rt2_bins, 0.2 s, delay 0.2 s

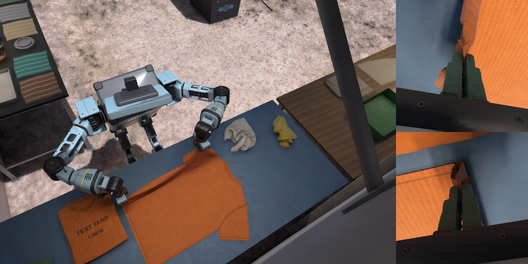R 524 -278 888, 0 0 -100, -100 0 0, 4. L 500 225 996, 0 0 -100, 100 1 0, 3. Base. Camera 1119 -246 2323, -46 33 -83, 51 86 6

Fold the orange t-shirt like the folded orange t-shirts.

0 131 128 128 128 128 128 247 135 129 129 128 128 128 246 128 128 128
